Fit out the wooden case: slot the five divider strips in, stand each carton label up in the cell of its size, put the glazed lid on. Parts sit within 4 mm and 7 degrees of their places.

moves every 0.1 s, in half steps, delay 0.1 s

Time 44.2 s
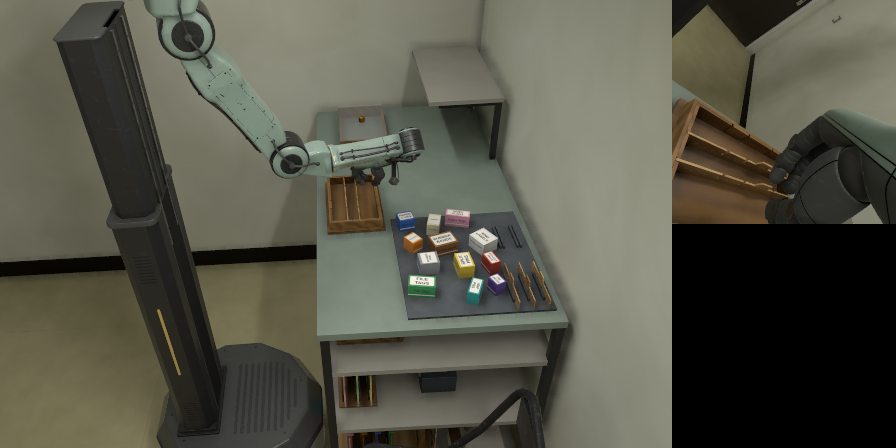C538 R517758645506591541411487543016t519538649i531573649m508574650r487548579e461700590

R585462434493558506500
R585462434493558506500
R588460433495560507500
R588460433495560507500
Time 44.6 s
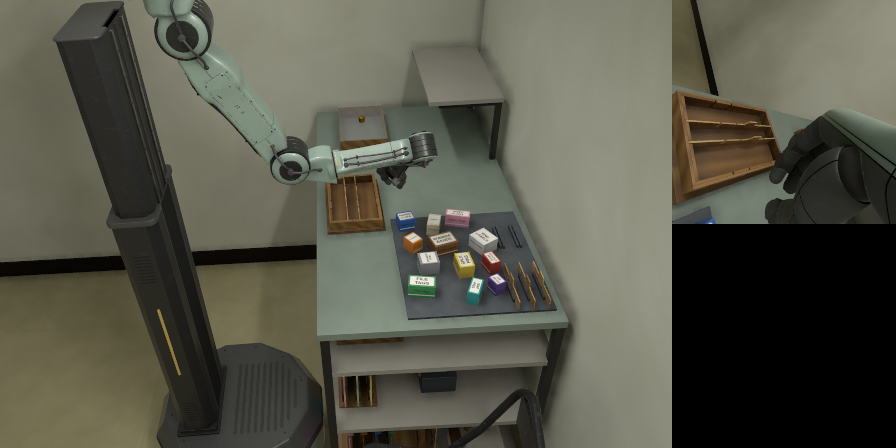C538 R538748628518594529444486582016t519538649i531573649m509574650r487548580e465699581

R585460434495558507500
R585460434497558507500
R588460433500558506500
R588462433500558506500
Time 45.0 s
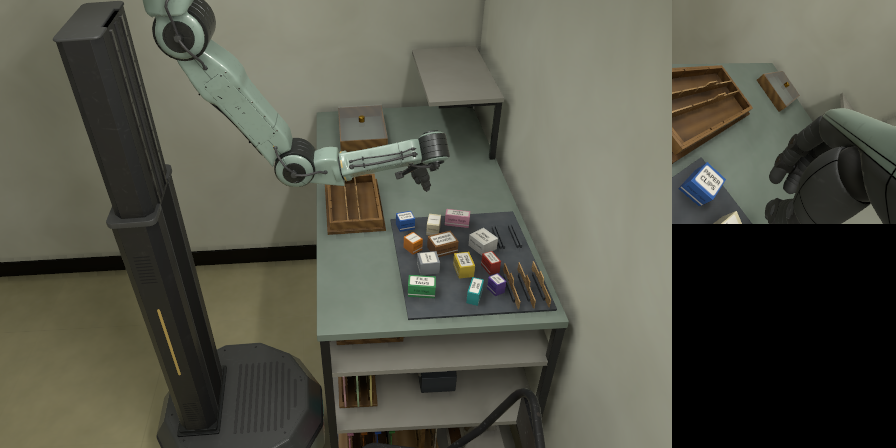C538 R558739612522596518487485598016t519538649i531573649m509574650r487548580e470696575

R588460433500560506500
R587460435502560507500
R589460435502558507500
R589460433502558507500
